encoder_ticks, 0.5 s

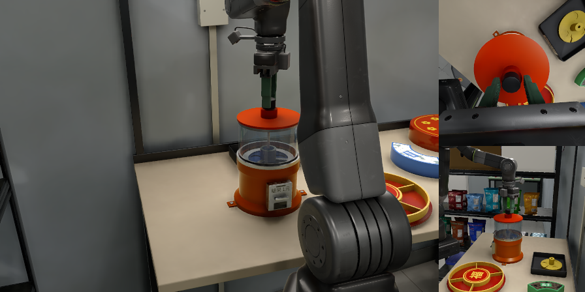R joints 53 26 77 0 77 125, 297 -426 1071, 0 0 -100, 3 -100 0, 41. Torso joints 437. Camera 35 536 1364, 35 -86 -38, -93 -37 -3
2653,2343,2927,2048,2923,3473,41,437

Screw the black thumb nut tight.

2652,2343,2927,2046,2922,2746,41,437
